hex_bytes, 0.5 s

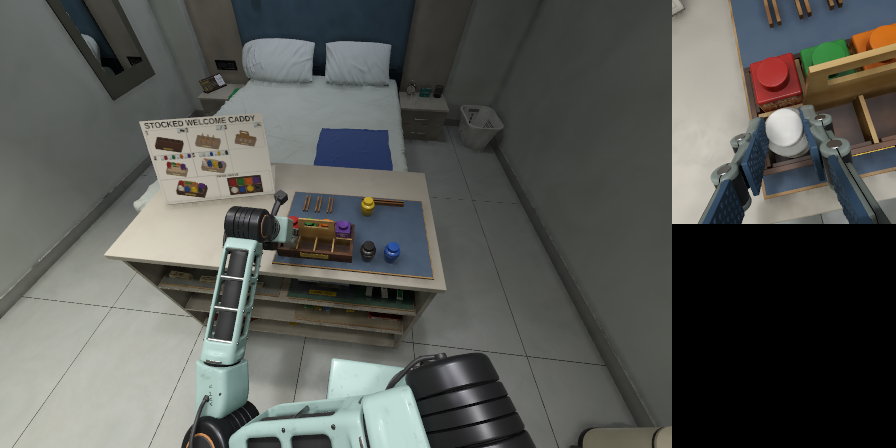R -148 589 463, 7 82 57, 99 0 -11, 32. Base. Camera 1471, 0 76 64, 100 0 0

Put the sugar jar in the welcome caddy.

7C280085C800800800FD5800800800
